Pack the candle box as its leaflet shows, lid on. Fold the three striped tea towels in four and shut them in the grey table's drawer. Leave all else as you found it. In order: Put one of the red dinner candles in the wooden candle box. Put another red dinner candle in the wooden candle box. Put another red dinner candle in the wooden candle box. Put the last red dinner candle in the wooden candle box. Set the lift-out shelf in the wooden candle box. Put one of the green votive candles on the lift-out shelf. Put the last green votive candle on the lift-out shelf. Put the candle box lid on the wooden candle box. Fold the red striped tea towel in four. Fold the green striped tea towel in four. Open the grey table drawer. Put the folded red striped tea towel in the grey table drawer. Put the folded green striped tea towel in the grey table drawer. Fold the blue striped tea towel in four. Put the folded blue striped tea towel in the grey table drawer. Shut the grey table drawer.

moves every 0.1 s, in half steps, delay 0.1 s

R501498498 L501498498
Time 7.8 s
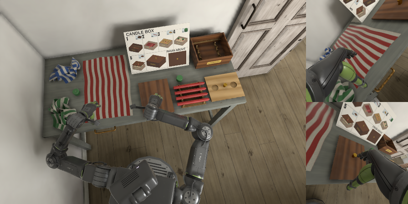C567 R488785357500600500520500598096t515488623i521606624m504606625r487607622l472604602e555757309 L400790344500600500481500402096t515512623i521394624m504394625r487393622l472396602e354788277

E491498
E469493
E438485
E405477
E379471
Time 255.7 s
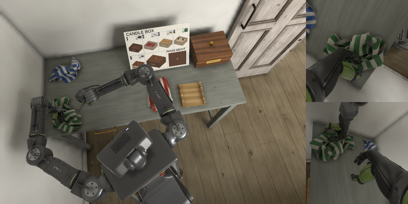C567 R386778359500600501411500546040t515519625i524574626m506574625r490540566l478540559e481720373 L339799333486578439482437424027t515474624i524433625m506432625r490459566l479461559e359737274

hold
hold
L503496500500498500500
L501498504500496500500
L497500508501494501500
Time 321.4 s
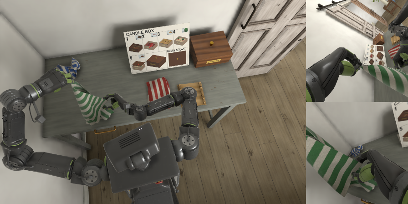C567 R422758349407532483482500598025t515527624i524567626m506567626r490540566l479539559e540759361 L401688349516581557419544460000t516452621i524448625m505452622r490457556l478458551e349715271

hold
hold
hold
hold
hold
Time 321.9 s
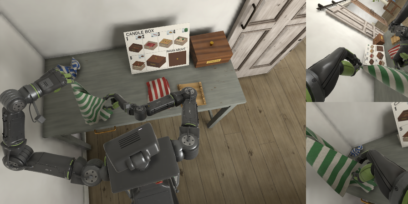C567 R422758349407532483482500598025t515527624i524567626m506567626r490540566l479539559e540759361 L401688349516581557419544460000t516452621i524448625m505452622r490457556l478458551e349715271

hold
hold
hold
hold
R500496500t500501500i500499500m500499500
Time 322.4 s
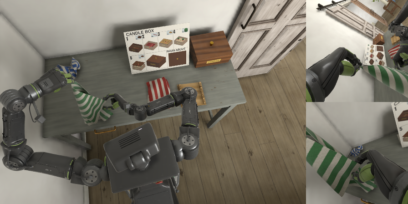C567 R422758349407532483482500598025t515527624i524567626m506567626r490540566l479539559e540759361 L401688349516581557419544460000t516452621i524448625m505452622r490457556l478458551e349715271

R497496501t501506499i500497499m500497499r500500499l500500499
R496494503t500505500i500496500m500495500r499500500l501500500
R496494503t501505499i500497499m500497499r500500499l500500499
R497494501t500501500i500497500m500496500r500500501l500500501
R497496501m500499500
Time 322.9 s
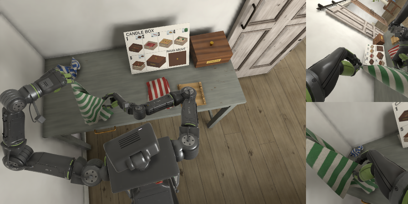C567 R420757350407532483482500598015t515532623i524562625m506562625r490540566l479539559e539758361 L401688349516581557419544460000t516452621i524448625m505452622r490457556l478458551e349715271

R500496500t500505499i500497500m500497499r500500499l500500499
Rt500502501i500498500m500498500r500500499l501500500
Rt500504499i500498499m500497499l500500499
Rt500500501i500497500m500497501r500500501l500500501
Rt500502500i500499500m500499500
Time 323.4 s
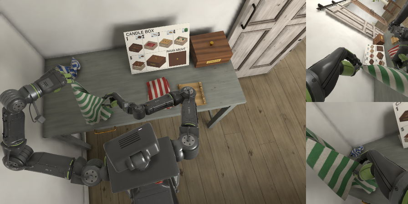C567 R420757350407532483482500598008t516536623i524559625m506558625r490540565l479539559e538758361 L401688349516581557419544460000t516452621i524448625m505452622r490457556l478458551e349715271

Rt501509497i499496499m500496498r500500498l500500498
Rt500501500i499500500m500499500r500501500l501500500
Rt500506498i499497499m500496499r500500498l501500499
Rt501511496i499494498m499494498r500500497l501501498
Rt501516493i499492497m499492496r500500497l501500497
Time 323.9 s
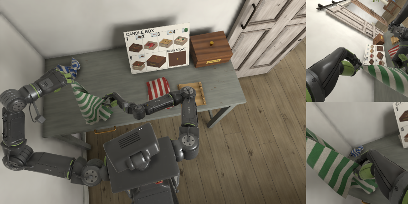C567 R420757350407532483482500598000t516542622i522555624m506554624r490540564l479539558e538758361 L401688349516581557419544460000t516452621i524448625m505452622r490457556l478458551e349715271

Rt501512495m499494497r500500497
Rt501513495m500494497r500500497l500500498
Rt501514495i499493498m500493497l500500498
Rt501514494r500500497l500500498
Rt501515494i499492498m499492497r500501497l500501498
Ri499491497m499491496l500501498
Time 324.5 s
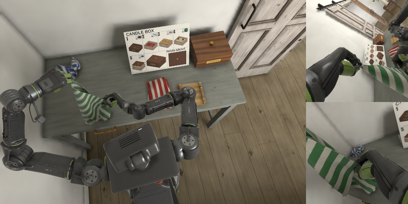C567 R420757350407532483482500598000t516543622i523555624m506554624r490540559l479539554e538758361 L401688349516581557419544460000t516452621i524448625m505452622r490457556l478458551e349715271

Rl500501498
Rt501516493r499501499
Rm500492496l500501499
Rr500501499
Rr500501499
Ri498491497
Rr500501499
hold
Rt501517493i498491496
Rm499492496
R504496500
R509494500501500498500 L504498497498498499500
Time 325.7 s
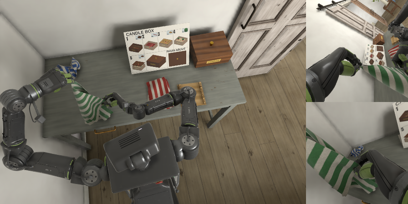C567 R420757350407532483482500598000t517543623i524554625m505552624r490543556l478541551e539758361 L401688349516581557419544460000t516452621i524448625m505452622r490457556l478458551e349715271

R516488499504500496500 L504496497497496496500
R525482499506500492500 L503494495497494496500
R531478500507502490500e517458511 L501494494496492494500
R536474500508502488500e521454511 L501494494495488493500e498496486
R538470501508502488500e523454507 L501494494495488493500
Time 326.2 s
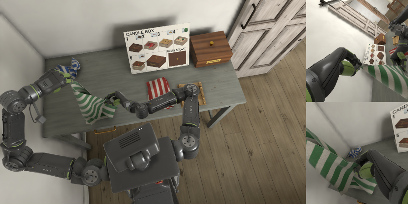C567 R427753351409540486482496598000t517543623i524555625m505551624r490543556l478541551e543750363 L400688348516582555425546453000t516452621i524448625m505452622r490457556l478458551e349714269

R538470501509502487500 L502494492495488493500
R536470500509500487500 L501496494494488490500
R534468499509500487500 L499494493494490490500
R527476500505502489500 L501494494496492496500
R513488497502500496500 L502496496498496499500
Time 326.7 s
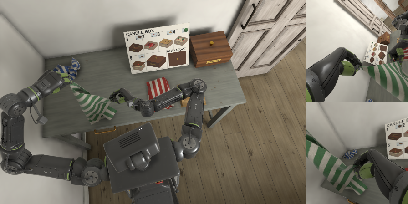C567 R435746351415551490483490598000t517544623i524555625m505551624r490543556l478541551e548738364 L400687346517584552434549443000t516452621i524448625m505452622r490457556l478458551e349714267

hold
L503498499
hold
R503498499
hold
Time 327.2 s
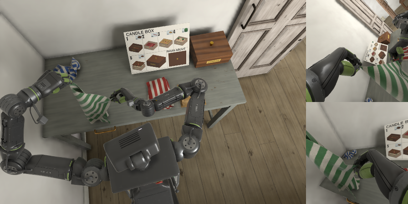C567 R436745351415551490483490598000t517543623i524555625m505551624r490543556l478541551e549738364 L400687346517584552434549443000t516452621i524448625m505452622r490457556l478458551e349714267

hold
L505496498
hold
L504498497
hold
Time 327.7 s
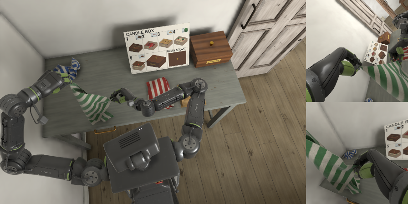C567 R436745351415551490483490598000t517543623i524555625m505551624r490543556l478541551e549738364 L400687346517584552434549443000t516452621i524448625m505452622r490457556l478458551e349714267

hold
hold
hold
hold
hold
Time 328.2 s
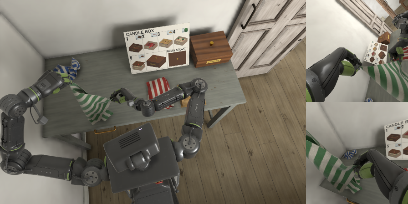C567 R436745351415551490483490598000t517543623i524555625m505551624r490543556l478541551e549738364 L400687346517584552434549443000t516452621i524448625m505452622r490457556l478458551e349714267

hold
hold
hold
hold
hold
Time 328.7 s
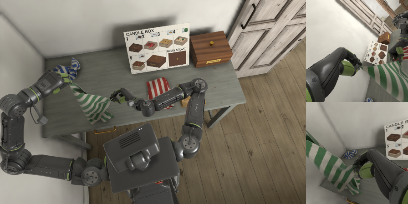C567 R436745351415551490483490598000t517543623i524555625m505551624r490543556l478541551e549738364 L400687346517584552434549443000t516452621i524448625m505452622r490457556l478458551e349714267

hold
hold
hold
hold
hold
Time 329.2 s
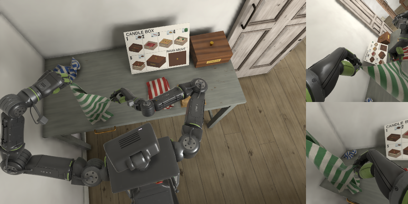C567 R436745351415551490483490598000t517543623i524555625m505551624r490543556l478541551e549738364 L400687346517584552434549443000t516452621i524448625m505452622r490457556l478458551e349714267

hold
hold
hold
hold
hold
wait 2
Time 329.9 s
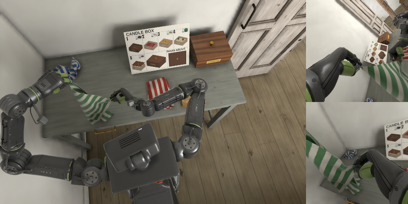C567 R436745351415551490483490598000t517543623i524555625m505551624r490543556l478541551e549738364 L400687346517584552434549443000t516452621i524448625m505452622r490457556l478458551e349714267

hold
hold
hold
hold
hold
hold
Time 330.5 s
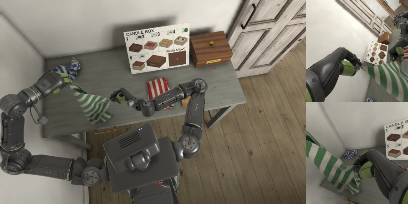C567 R436745351415551490483490598000t517543623i524555625m505551624r490543556l478541551e549738364 L400687346517584552434549443000t516452621i524448625m505452622r490457556l478458551e349714267

hold
hold
hold
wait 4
R505496498501500498500
R516484499504502496500 L502496496497494496500
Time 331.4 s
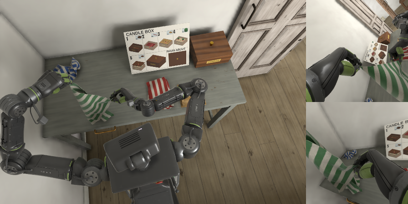C567 R436745351415551490483490598000t517543623i524555625m505551624r490543556l478541551e549738364 L400687346517584552434549443000t516452621i524448625m505452622r490457556l478458551e349714267

R527470500507502490500 L501494494495490493500
R532464498509502487500 L502494492495488493500
R532464498509502487500e518448496 L502494492495488493500
R531464500509500487500e518450491 L501494494496490491500
R530462499509500487500e518454491 L501494494496490491500
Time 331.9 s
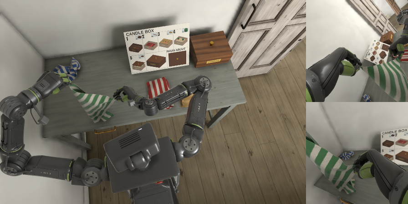C567 R443738352420560495483485597000t517543623i524555625m505551624r490543556l478541551e553726363 L399686345518585550443550435000t516452621i524448625m505452622r490457556l478458551e349713266

R528462498508502488500e516452490 L501494494493488492500
R528460498508502488500e514456489 L502494492493488492500
R528462498509502487500e513458488 L502494492495488493500
R527460500509502487500 L501494494495488493500
R525458499509502487500 L501494494495488493500
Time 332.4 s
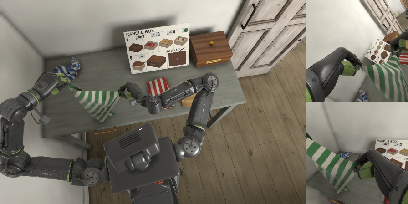C567 R450728352428570502482479596000t517543623i524555625m505551623r490543556l478541551e557714360 L399685343519586547455551427000t516452621i524448625m505452622r490457556l478458551e349712264

R523460498509502487500 L501494494495488493500
R523460498508500488500 L499494493495490493500
R523458498508500488500 L499494493495490493500
R522456496509502487500 L501494494493488492500
R521458497509502487500 L502494492493488492500
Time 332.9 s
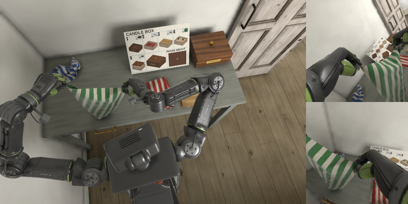C567 R457717352437577509481474594000t517544623i524555625m505551623r490543556l478541551e559704356 L398684342521587545467549420000t516452621i524448625m505452622r490457556l478458551e349711264

R520458496508502488500 L502494492495488493500
R520456496508502488500 L502494492495488493500
R518456496509500487500 L501494494496490491500
R515456496508500488500 L501494494496490491500
R515456496508502488500e498466481 L499494493495488493500
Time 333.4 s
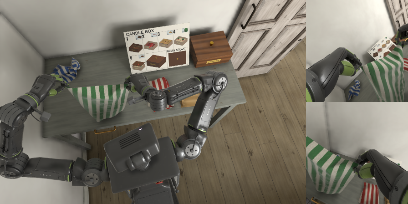C567 R462706352447584516478468592000t517544623i524555625m505551623r490543556l478541551e559696352 L398683340524587542480547414000t516452621i524448625m505452622r490457556l478458551e349711263

R515456496508502488500 L499494493495488493500
R513456496508502488500 L502494492493488492500
R513456496508502488500 L501496494493488492500
R511454496508502488500 L501494494495488493500
R511454496508502488500 L501494494495490493500
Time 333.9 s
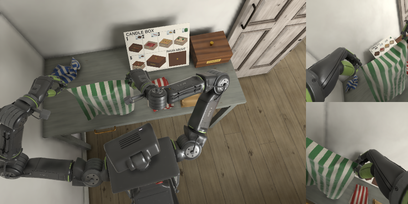C567 R465694351458588523476464590000t517544622i524555625m505551623r490543556l478541551e557687348 L397682339526588540494543410000t516452621i524448625m505452622r490457556l478458551e350709263

R509460496507502490500 L501496494495490493500
R507466495506500492500 L500496496496492496500
R506476496505500494500 L502496496497494496500
R505484498 L504496497
L504498497498498499500
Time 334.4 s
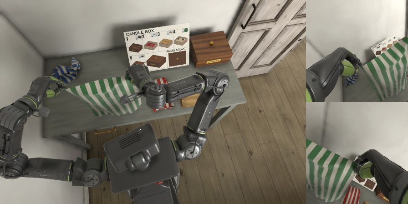C567 R467686351465589529474461588000t517544622i524555625m505551623r490543556l478541551e555683345 L397682338528588539503540408000t516452621i524448625m505452622r490457556l478458551e350708263

R504496500
hold
hold
hold
hold
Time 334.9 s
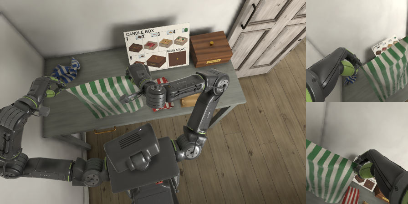C567 R467685351465589529474461588000t517544622i524555625m505551623r490543556l478541551e555683345 L397682337528588538504539408000t516452621i524448625m505452622r490457556l478458551e350708263

hold
hold
hold
hold
hold
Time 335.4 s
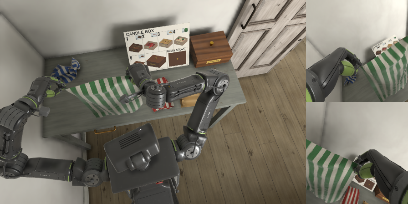C567 R467685351465589529474461588000t517544622i524555625m505551623r490543556l478541551e555683345 L397682337528588538504539408000t516452621i524448625m505452622r490457556l478458551e350708263

hold
hold
hold
hold
R503500499501500498500
